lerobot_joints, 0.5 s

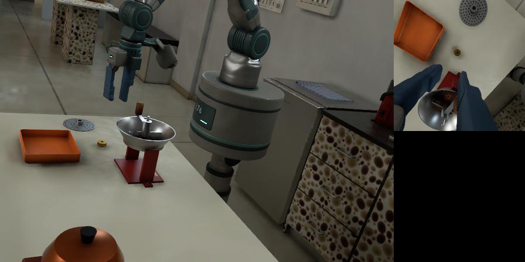R joints -13 36 105 0 39 -90, 559 122 185, 1 0 -100, -97 -23 0, 37. Torso joints 266. Camera 1035 1236 580, -54 -77 -35, -84 49 22
{"j1.pos": -13.2, "j2.pos": 35.7, "j3.pos": 104.8, "j4.pos": -0.3, "j5.pos": 39.0, "j6.pos": -90.1, "grip.pos": 41, "t1.pos": 266.0}

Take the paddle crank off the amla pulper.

{"j1.pos": -23.6, "j2.pos": 30.6, "j3.pos": 103.1, "j4.pos": 0.1, "j5.pos": 46.2, "j6.pos": -66.0, "grip.pos": 41, "t1.pos": 266.0}
